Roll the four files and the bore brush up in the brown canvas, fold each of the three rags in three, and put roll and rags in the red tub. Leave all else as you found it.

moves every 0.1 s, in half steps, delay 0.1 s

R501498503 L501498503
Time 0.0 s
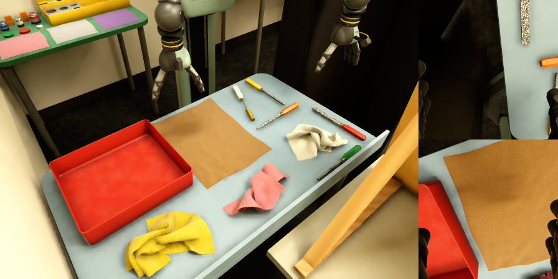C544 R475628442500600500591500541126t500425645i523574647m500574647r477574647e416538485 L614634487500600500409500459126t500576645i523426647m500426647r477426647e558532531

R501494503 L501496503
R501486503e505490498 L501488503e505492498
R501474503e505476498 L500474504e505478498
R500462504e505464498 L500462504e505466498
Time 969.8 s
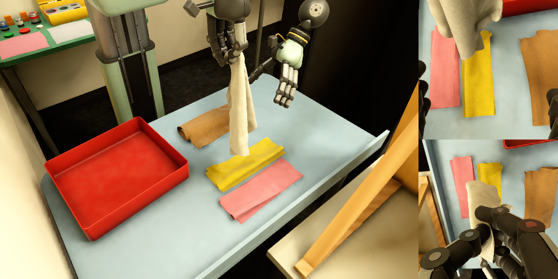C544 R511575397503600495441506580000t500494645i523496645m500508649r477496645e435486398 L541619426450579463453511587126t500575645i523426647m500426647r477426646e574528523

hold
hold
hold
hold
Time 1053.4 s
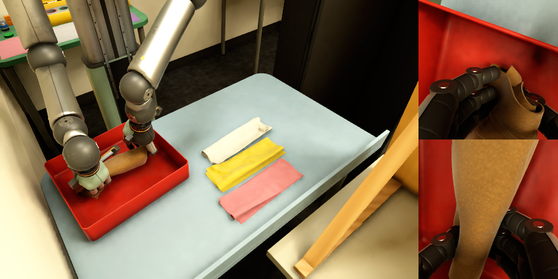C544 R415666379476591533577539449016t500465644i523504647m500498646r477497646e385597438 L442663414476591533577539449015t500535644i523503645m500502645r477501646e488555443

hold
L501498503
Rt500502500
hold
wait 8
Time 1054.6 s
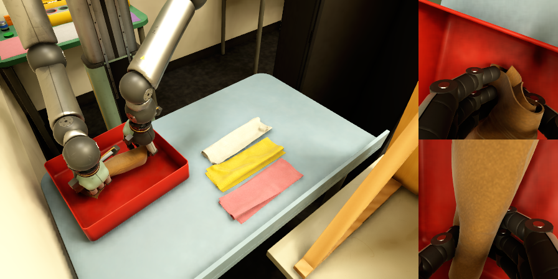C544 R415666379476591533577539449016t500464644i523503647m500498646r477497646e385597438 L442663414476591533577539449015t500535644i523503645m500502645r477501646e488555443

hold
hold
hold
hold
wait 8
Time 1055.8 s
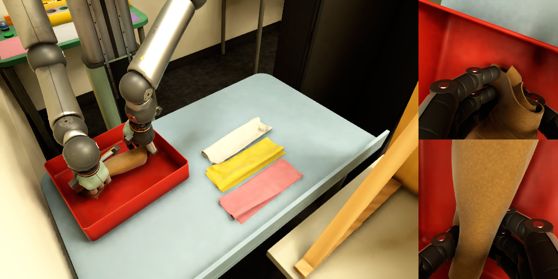C544 R415666379476591533577539449016t500464644i523503647m500498646r477497646e385597438 L442663414476591533577539449015t500535644i523503645m500502645r477501646e488555443

R501498503498500499500
Rt500502500i500502500m500505501r500506501 Li500494501m500495501r500496500
R501498503498500499500t500499500i500517501m500521502r500521502 L501500503498500499500t500502501i500478503m500481503r500483502
Rt500497500i500524500m500533501r500533501 L501498503t500503501i500466502m500469502r500470501
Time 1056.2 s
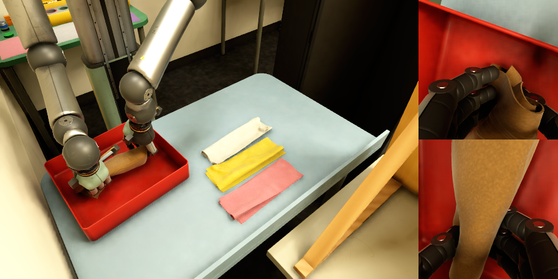C544 R415666379476591533577539449016t500464644i523504647m500499646r477498646e384598438 L442663414476591533577539449016t500535644i523502645m500501645r477500646e488555443

R501498503497500498500i500528499r500533500 L499496504498500499500i500472501m500467501r500468500
R499496504i500524498m500519499 Lt500502500i500481499m500477499
R499494504497500498500m500512499r500513499 L499498504497500498500i500488499m500487499r500487499
R498496503497500498500i500506500r500510500 L499496504
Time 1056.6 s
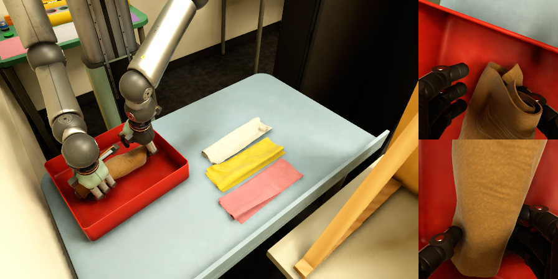C544 R415665379477592531577537448051t500462644i523535646m500531647r477531646e384598439 L442663414477592532577537448053t500538645i523469647m500467647r477467647e489554444

R499496502497500498500i500500501r500508500 L501496503497500498500
R501496503495500497500
R501496503495500497500 L499498504497500498500
R499496504497500498500i500499500 L499496504
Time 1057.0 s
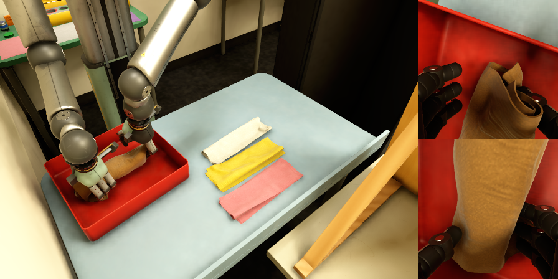C544 R415665379479594528578533447057t500462644i523538647m500537647r477539646e383598441 L442663414478593530578535448058t500538645i523463647m500463647r477463647e491554444

R499494504497500498500r500500501 L501496503497500498500
R498494503497500498500r500497500 L501496503
R499496502497500498500 L499496504498500499500
R501496503497500498500 L501498503497500498500
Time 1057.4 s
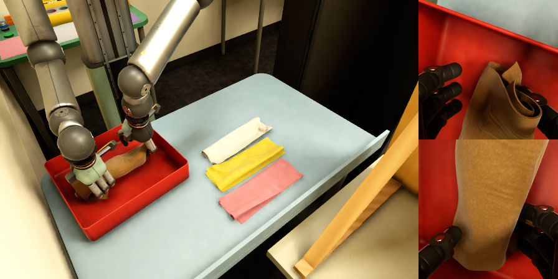C544 R414664379481595526578530446057t500462644i523537647m500537647r477539647e382598443 L442662415479594528578533447058t500538645i523463647m500463647r477463647e493554444

R501496503497500498500 L501498503
hold
R501498503498500499500
L501498503498500499500
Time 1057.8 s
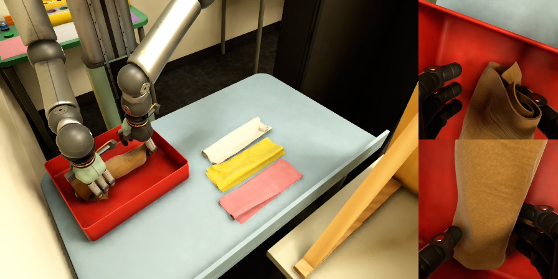C544 R414664379482595524579528445057t500462644i523537647m500537647r477538646e381598444 L442662415480594527578532447058t500538645i523463647m500463647r477463647e493554444

hold
hold
R501496503498500499500t500498500i500501499m500502500r500501500 Lt500502500i500498500m500498500r500498500
Rt500494500i500505499m500506500r500505500 L502498501498500499500t500505500i500495500m500495500r500495500
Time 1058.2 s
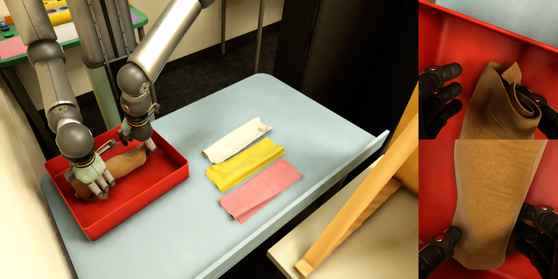C544 R414664379482596524579528445057t500462644i523537647m500537647r477538646e381598445 L442662415481595526579531446058t500538645i523463647m500463647r477463647e494554444

R501498503498500499500t500491500i500508500m500509500r500508500 L502498501497500498500t500508500i500492500m500492500r500492500
R499498502497500498500t500489500i500511500m500511500r500511500 L502498501497500498500t500511500i500489500m500490500r500490500
R500498500495500497500t500488500i500511500m500511500r500511500 L502498501495500497500t500512500i500488500m500489500r500489500
R502498501493500496500t500488500i500512500m500512500r500512500 L503498499495500497500t500513500i500488500m500488500r500488500
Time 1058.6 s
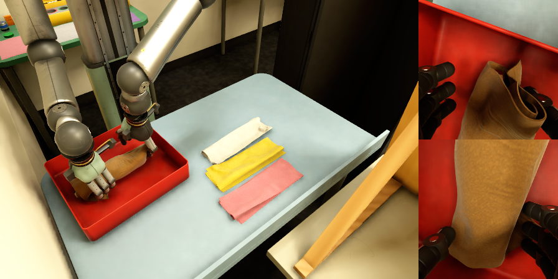C544 R414664379484596522579526445076t500453645i523546647m500547647r477546647e381598446 L442662414482595524579529446075t500547645i523454647m500454647r477454647e494554444

R502498501493500496500t500489500i500510500m500510500r500510500 L503498499493500496500t500511500i500490500m500489500r500489500
R502498501493500496500 L503500499493500496500
R502498501493500496500 L504500498493500496500
R502498501493500496500 L502498497493500496500
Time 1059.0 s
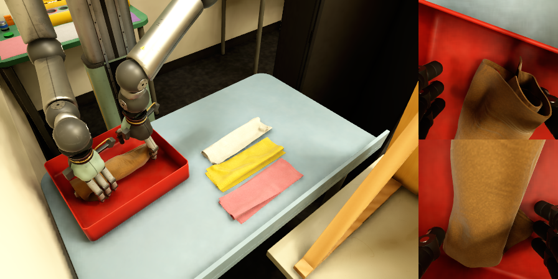C544 R415664379487598517580520443098t500442645i523557647m500557647r477557647e380598448 L443662413485597520580524445098t500558645i523443647m500443647r477443647e496554445

R502498501493500496500 L503498499493500496500
R502500501494500494500 L503500499493500496500
R502498501494498494500 L503500499493500496500
R502498501493498496500 L503498499494500494500
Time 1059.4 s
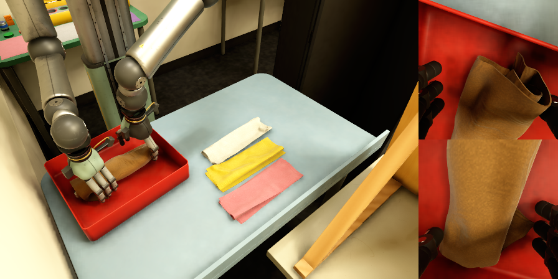C544 R415664378491599513581515443099t500441645i523558647m500558647r477558647e379598451 L443663412488598515581518444099t500559645i523442647m500442647r477442647e497553445

R501498503494500498500 L503498499495500497500
R501498503497502498500 L502500501495502497500
R500498500497500498500 L503500502
R502498501497500498500 L502498501498500499500
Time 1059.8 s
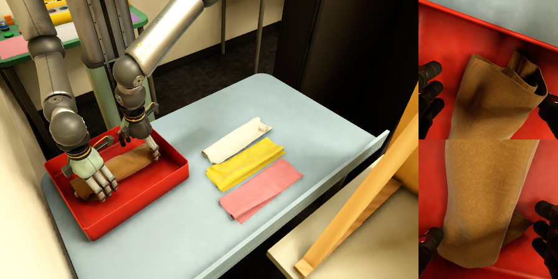C544 R415664378493599509581511442099t500440645i523558647m500558647r477558647e378598453 L444663412492599512581514442100t500559645i523442647m500442647r477442647e497553445

hold
L499498502
hold
hold
R498496503 L502496501498500499500t500501500i500499500
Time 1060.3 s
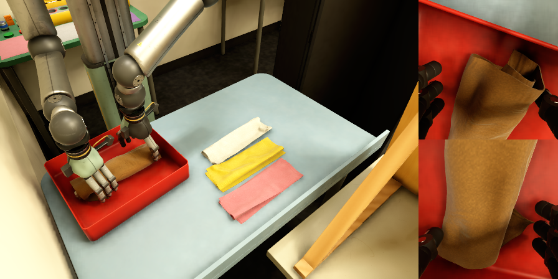C544 R416664378494599508581510442099t500440645i523558647m500558647r477558647e378598454 L444663412492599512581513443100t500559645i523442647m500442647r477442647e497553445

R497492505498500499500 L506494499497500498500t500502500i500498500m500498500r500498500
R498488506495500497500t500498500i500502500m500502500r500502500 L509490497495500497500
R497486508493500496500t500499500i500501500m500501500r500501500 L511486495495500497500t500502500
R497482508493500496500t500498500i500502500m500502500r500502500 L511484495493500496500i500498500
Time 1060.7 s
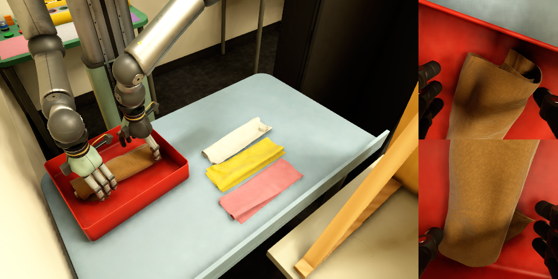C544 R415663378495600507581509442099t500440645i523558647m500558647r477558647e377598455 L445662411493599510581512442101t500560645i523441647m500441647r477441647e498552444

R498480506493500496500t500499500i500501500m500501500r500501500 L509482497493500496500i500499500
R499474504493498496500 L507476500493500496500
R501468503493498496500t500501500i500499500m500499500r500499500 L509470501493498496500t500499500m500500499
R503460502492498494500 L509462504493498496500t500497500m500500499
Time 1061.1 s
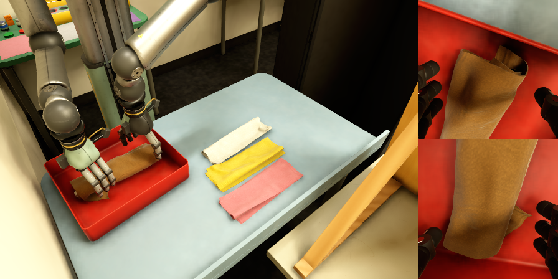C544 R415658379499600502582502442103t500439645i523559647m500560647r477559647e377597460 L447658409496600505581506442104t500562645i523440647m500440647r477440647e501550444

R505458503492498494500 L508458506495498497500t500494500i500501500m500501500r500501500
R505458503492496494500t500503501i500499500 L508458506496496495500t500499499m500501500
R505460503493494496500t500505501i500498500m500498500r500498500 L513462506498494496500t500499500i500499500m500502501r500500499
R509466504495494497500t500502500 L518468509498492499500t500497501i500501500m500504501r500502500e523480501
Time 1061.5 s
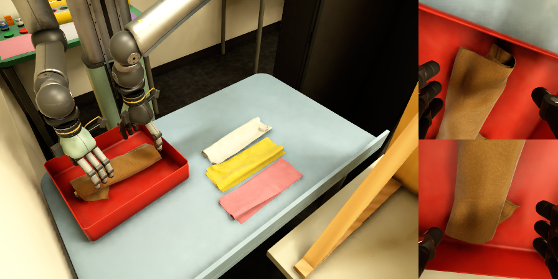C544 R415651379502600497582496444101t500440645i523559647m500559647r477559647e377596464 L449650410499600501582501443100t500558645i523440647m500441646r477441647e505546444

R514472507497492498500t500502500m500499500 L527472513500490500500t500499500m500503500
R521474509497490498500t500499500i500499500m500499500 L537474520500488500500t500498500i500503500m500503500r500504500
R522478510497490498500t500502500i500496500m500496500r500496500 L541478522500488500500t500498500i500503500m500503500r500504500
R519482508497490501500t500501500i500498500m500499500r500499500 L533482519500490500500t500498500i500503500m500502500r500504500e534484510
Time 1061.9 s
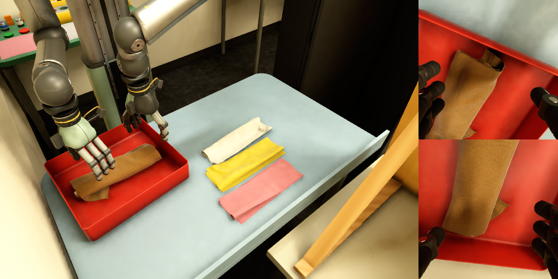C544 R418644380505600493585492449097t500443645i523557647m500557647r477557647e378596466 L453644412500600500586500449095t500557645i523441647m500444647r477442647e513542445

R513488506497492501500t500505500i500497500m500497500r500497500 L522488514500492500500i500504500e523482505
R505494503t500501500r500498500 L512494508e511490502
Rm500499500r500499500 Li500500499m500501500r500501500e504496501
R501498503t500503500i500497500m500497500r500497500 Lt500501500i500500499
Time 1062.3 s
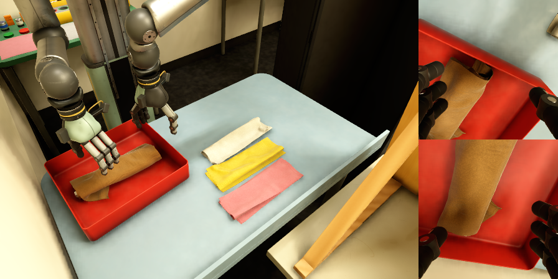C544 R421641381506599491588491454092t500445645i523554646m500555647r477555647e377596465 L460641415500600500589500455091t500555645i523445647m500446647r477446647e518539447

Rt500501500i500499500m500499500r500499500 Lt500501500m500500499
Rt500502500i500498500m500498500r500498500 Lt500500499i500502500
Rt500499500i500501500m500501500r500501500 Lt500497500m500501500r500501500 B500509500
Rm500501500r500501500 Lt500499500m500500501r500501500 B500525500
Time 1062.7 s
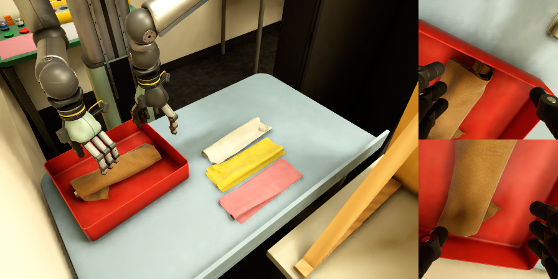C544 R422641381506599491588491454089t500446645i523552646m500553647r477553647e377596466 L460641415500600500589500455091t500556645i523446646m500447646r477447647e518539447

R504496505500500500500i500501500m500501500r500501500 Lr500500499 B500539499
Rm500499500 Lr500499500 B500546500
Rm500499500 Lr500499500 B500544500
L499498502m500500499 B500535500
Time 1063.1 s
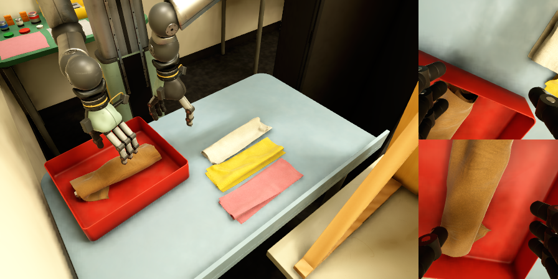C544 R436640391506599492588491454090t500445645i523553646m500553647r477553647e389596474 L474641425500600500589500455090t500555645i523447646m500447647r477447646e530539456

B500518500
hold
R486504493
hold
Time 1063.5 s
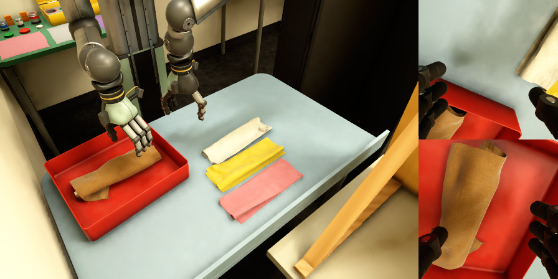C544 R441641395506599492588491454090t500445645i523553646m500553647r477553647e398596480 L479641429500600500589500455090t500555645i523447646m500447646r477446646e537539461

hold
hold
hold
hold
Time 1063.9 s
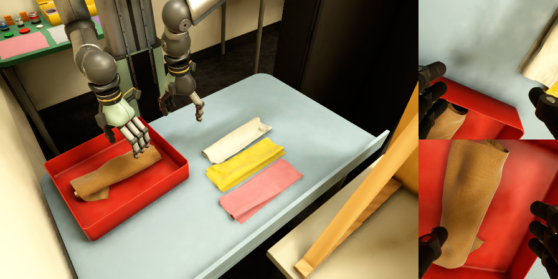C544 R441641395506599492588491454090t500445645i523553646m500553647r477553647e396596480 L479641429500600500589500455090t500555645i523447646m500447646r477446646e537539461

hold
hold
R503498502500498500500t500501500i500499500r500499500 L503500502500498500500t500499500i500501500m500502500r500501500
R511498505500494500500t500502500m500499500 L513500506500494500500t500498500
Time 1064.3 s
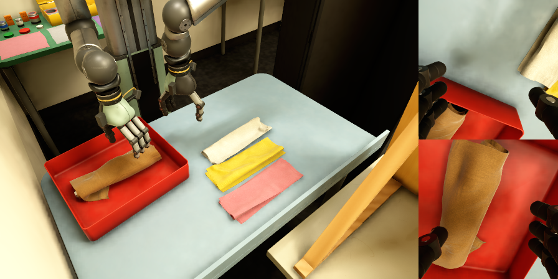C544 R440641395506599492588491454090t500445645i523553646m500553647r477553647e397596480 L479641429500600500589500455090t500555645i523447646m500447646r477446646e537539461

R521500509499488502500t500505500i500497500m500497500r500497500 L523500508500490500500t500494500i500503500m500504500r500503500
R529500510501484503500t500503500i500497500r500497500 L529500510500486500500t500497500i500503500r500503500
R534500510501480503500t500504500i500495500m500495500r500495500 L536502512500482500500t500497500i500505500m500504500r500505500
R541502510501476503500i500495500m500495500r500495500 L544504513500478500500t500498500i500505500m500504500r500505500
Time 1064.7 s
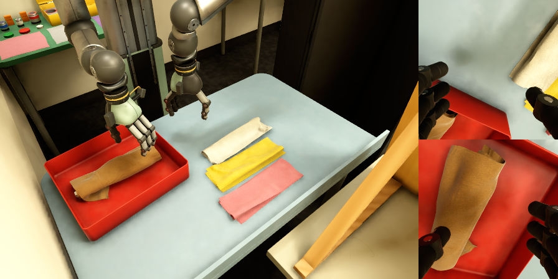C544 R446641396506600493593492463084t500448645i523550646m500550647r477551647e397597478 L484641430500600500593500463083t500551645i523450646m500450646r477449646e540539463

R549502513501472503500 L551504514499474502500r500505500
R554502516501470503500t500502500i500496500m500496500r500495500 L557506516497472501500t500497500i500504500m500504500r500505500
R558502517501468503500t500503500 L561506516498470499500t500497500
R560502518501466503500i500496500m500496500r500496500 L563506518500470500500t500496500i500504500m500504500r500504500
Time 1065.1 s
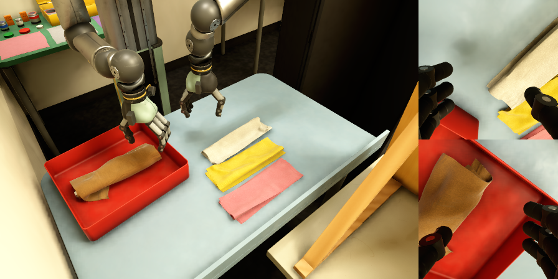C544 R455642398505600494598494481078t500450645i523546646m500546647r477546646e398597473 L494642432500600500598500480078t500550645i523454646m500454646r477454646e549540470

R561502516501466503500t500504500r500497500 L563508518500468500500t500496500
R561504516501466503500t500504500i500496500m500496500r500496500 L564510519500468500500t500496500i500504500m500504500r500504500
R561506516502466501500t500504500 L564510519500468500500
R560506518502466501500t500503500i500496500m500496500r500496500 L563508518500468500500t500496500i500504500m500504500r500504500e532496538
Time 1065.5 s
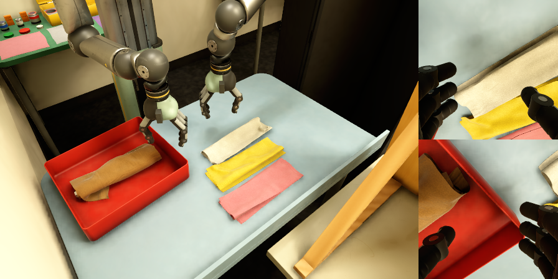C544 R470643402503600495599498510069t500454645i523542646m500542647r477541646e403598467 L510645436500600500600500507070t500546645i523458646m500458646r477459646e558541479

R556506518502470501500t500504500 L557510516500470500500t500496500e527496535
R554508516502472501500t500504500i500496500m500496500r500496500 L554512516500470500500t500495500i500504500m500504500r500504500
R553516518502470501500t500504500m500496500 L554518519500470500500t500495500i500504500m500504500
R556524520502470501500t500505500i500496500m500495500r500496500 L557524519499470502500t500495500i500505500m500505500r500504500
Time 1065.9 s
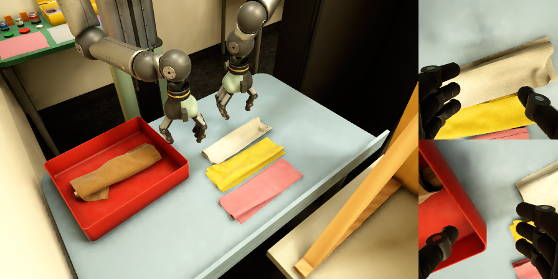C544 R483645406502600497595499532062t500458645i523538646m500538647r477538647e409598462 L522647440500600500596500530062t500541645i523462646m500462646r477462646e564541488

R561538521503470502500t500505500i500496500 L562534519498468503500t500495500r500504500
R562548522503470502500t500505500i500495500m500496500r500496500 L563542520498466503500t500498500i500501500m500501500r500501500
R558552521502470501500t500505500m500497500r500496500 L559544520498468503500t500495499i500503500m500503500r500503500
R550548519500474500500t500505500i500496500m500496500r500495500 L551540517497472505500t500497500
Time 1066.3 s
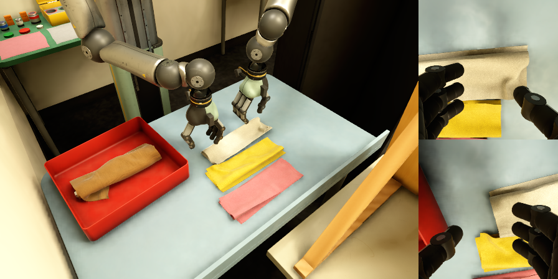C544 R496654410500600499585500553052t500463645i523533646m500533647r477534647e417596455 L536656444498600499585502552054t500537645i523466646m500466646r477465646e569544498

R536538514501482498500t500505500i500496500m500496500r500496500 L539530514496478502500t500495500i500505500m500505500r500505500
R522524510503488499500t500503499i500499500m500498500r500499500 L524518511497486501500t500499500i500501500m500500501r500501500
R510510507t500506499i500497500m500497500r500497500 L508508506t500496500i500502500m500501500r500502500
Rt500501500i500499500m500499500r500499500 Lt500499500m500501500
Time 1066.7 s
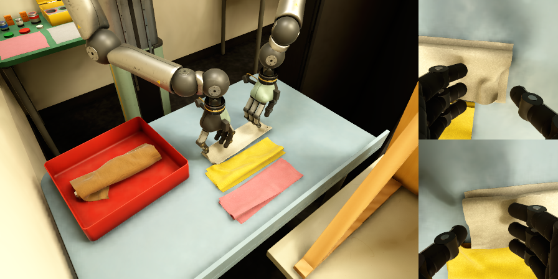C544 R503662413499600500577500563045t500467645i523530647m500530647r477530647e422595449 L544662446496600497577505563047t500534645i523469646m500469646r477469647e570547505

Rt500504500i500498500m500498500r500498500 L497498501500500500500t500499500m500501500
Rt500500501i500500501m500500499r500499500 Lt500496499i500502500m500503500r500503500
R497500501i500500501m500501500r500500499 Lt500499500i500500501m500501500r500501500
Rt500499500i500501500m500501500r500501500 Lt500496500i500502500m500502500r500502500
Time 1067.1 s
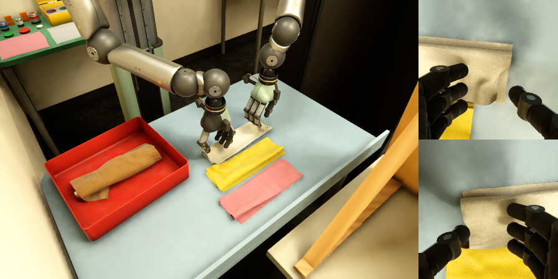C544 R504662413500600500577500564040t500470645i523529647m500528646r477528647e423594449 L544662446496600497577505564043t500531645i523470647m500470647r477470647e570547505

R497500501i500500499r500501500 L497500501t500500501i500501500m500501500r500501500
R498504499 L496504499
R497508498 L493510500t500501500
R497512498 L491516499e491506484
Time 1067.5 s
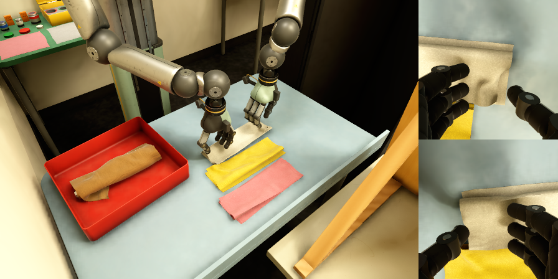C544 R504663413500600500577500564042t500470645i523529646m500529646r477529646e423594449 L544663446496600497577505564042t500531645i523471647m500471647r477471647e570547505

R499516497 L489518498
R499516497 L491518496
R498514496 L492518502
R498510499 L493512500
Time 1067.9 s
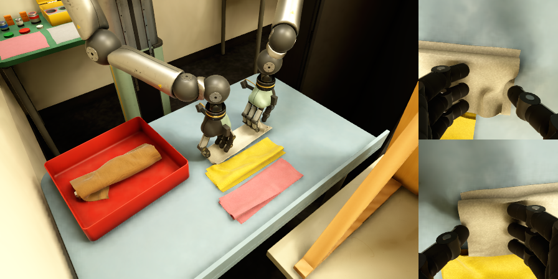C544 R504667412500600500577500564042t500469645i523529646m500529646r477529646e423594447 L542667446496600497577505564042t500531645i523471647m500471647r477471647e568549503

L493506500
R499500502
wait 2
Ri500500501
R497500501
R497502501 L499500502
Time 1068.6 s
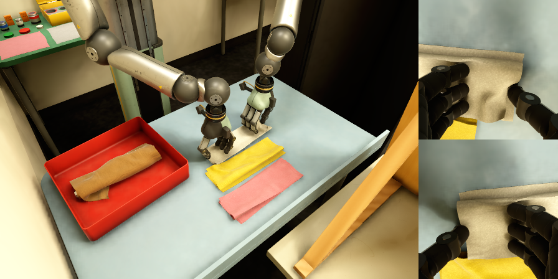C544 R504668412500600500577500564042t500469645i523529646m500529646r477529646e423594446 L541669446496600497577505564042t500531645i523471647m500471647r477471647e567550502

R497504501 L499504502
R497504501i500501500 L497504501
R497504501 L497504501
hold
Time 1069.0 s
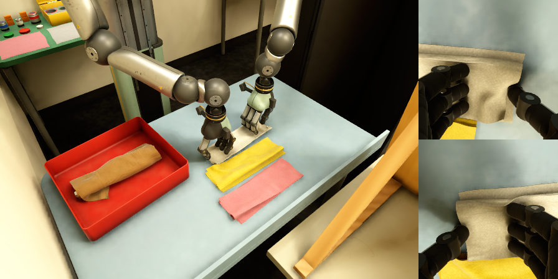C544 R504669412500600500577500564042t500469645i523529647m500529646r477529646e423594446 L542670446496600497577505564042t500531645i523471647m500471647r477471647e567551502

Ri500501500
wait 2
R499502502
R499504502 L497500501
R497504501
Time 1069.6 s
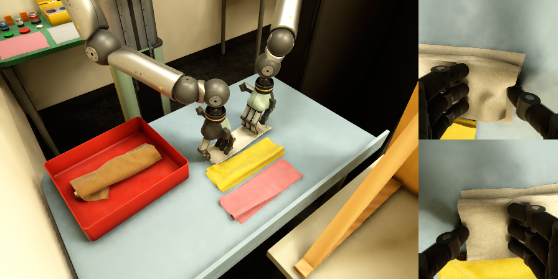C544 R504669412500600501577500564042t500469645i523529647m500529646r477529646e423594446 L542670446496600497577505564042t500531645i523471647m500471647r477471647e567551502

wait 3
R497502501t500501500 Lt500499500i500501500m500501500r500501500
Rt500505499i500498500m500498500r500499500 Lt500496499i500503499m500502499r500502499
R499502502
Ri500497500r500498500 L497500498m500502500r500502500
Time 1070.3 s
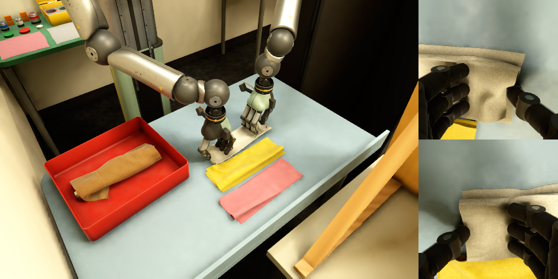C544 R504669412500600501577499564039t500472645i523529647m500528646r477529646e423594446 L541670446496600497577505564039t500529644i523471646m500472646r477473646e567551502

R499502502t500503500m500498500 L497500498t500497500
R501502503t500503500i500497500m500498500r500498500 L496500499i500502500
R501502503m500498500r500498500 L494500498t500498500i500502500m500502500r500501500
R501502503t500502500i500497500m500498500 Lt500498500i500503500r500502500
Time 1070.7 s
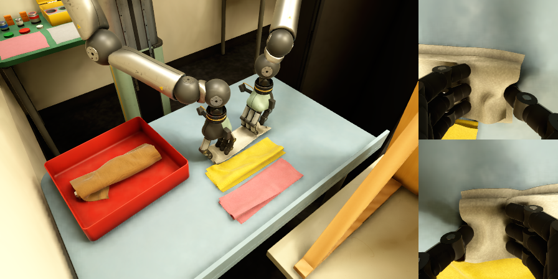C544 R505669413500600501577500564033t500475644i523526646m500526646r477526646e424593446 L541670446496600497577505564035t500526644i523473646m500474646r477474646e566551502

R501502503t500502500m500498500r500498501 L495500497t500498500m500502500
R501502503t500502500i500498500m500498500 L495500497t500498500r500502500
R501502503t500502500i500498500m500498500 L494500498t500498500i500502500m500502500
R501502503t500503500i500498500m500498500r500499500 Lt500498500i500502500r500502500
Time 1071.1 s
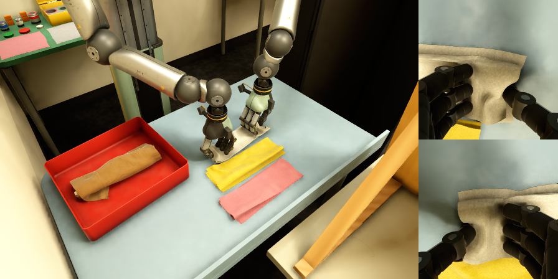C544 R506669413500600501577500564028t500477644i523524646m500523646r477523646e424593446 L540670445496600497577505564031t500525644i523475646m500476646r477476646e566551501

Ri500498500r500499500 L496498499t500498500
Rm500499500r500499500 Lt500498500i500502500m500501500
Rt500502499i500498500m500499500 Lt500498500m500502500r500501500
Rm500498500r500499500 Li500502500r500501500
